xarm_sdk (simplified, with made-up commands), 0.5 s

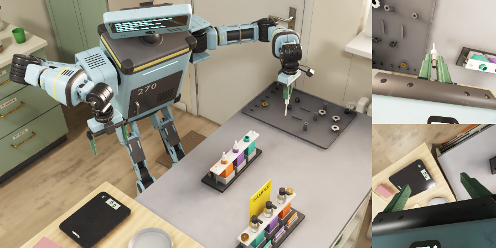R 402 -362 324, 0 0 -100, 0 100 0, 110. L 475 430 228, 0 0 -100, 28 -96 0, 13. Base. Camera 1574 -738 1362, -67 40 -63, 55 83 -6
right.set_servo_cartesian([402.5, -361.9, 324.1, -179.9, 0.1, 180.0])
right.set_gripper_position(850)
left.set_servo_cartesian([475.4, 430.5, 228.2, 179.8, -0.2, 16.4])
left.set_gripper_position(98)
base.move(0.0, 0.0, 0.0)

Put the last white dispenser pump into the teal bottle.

right.set_servo_cartesian([402.5, -362.0, 324.1, -180.0, 0.1, 180.0])
left.set_servo_cartesian([482.6, 302.9, 248.5, 179.7, -0.1, 16.8])
left.set_gripper_position(0)
base.move(-0.1, 0.1, 0.0)
